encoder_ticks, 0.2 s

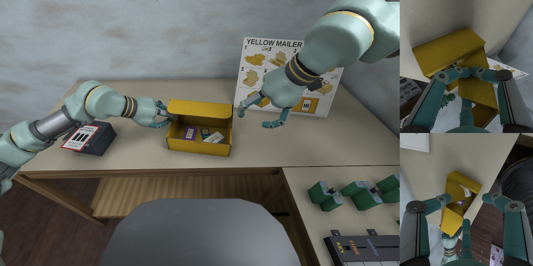R joints 120 49 -102 125 -106 82 69, 451 -154 214, 31 25 -92, -93 29 -23, 67, tips 0 -41 147, 36 21 147, -36 21 147. L joints 62 48 -59 118 -127 68 58, 533 101 113, 43 -62 -65, 90 34 27, 8, tips 0 18 144, 5 4 142, -11 -5 147. Torso joints 283. Base. Head 0 48. Camera 103 0 516, 67 0 -75, 0 -100 0
3409,2604,889,3475,844,2979,2828,67,0,-41,147,36,21,147,-36,21,147,2751,2598,1379,3385,602,2817,2711,8,0,18,144,5,4,142,-11,-5,147,283,0,0,2048,2049,2595

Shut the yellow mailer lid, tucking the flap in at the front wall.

3457,2405,875,3276,944,3113,2676,66,0,-41,147,36,21,147,-36,21,147,2750,2597,1379,3384,603,2815,2708,4,0,9,140,-8,4,134,10,6,133,283,0,0,2048,2047,2594
